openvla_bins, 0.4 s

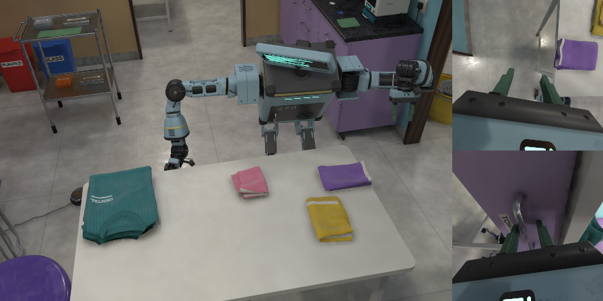R -272 165 2083, -18 79 -59, 0 -60 -80, 35. L 748 -137 1862, 3 94 33, -100 2 5, 55. Base. Camera 2172, -5 -76 -65

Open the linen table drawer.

127 132 125 128 128 128 78 128 128 128 128 128 128 127 128 128 128
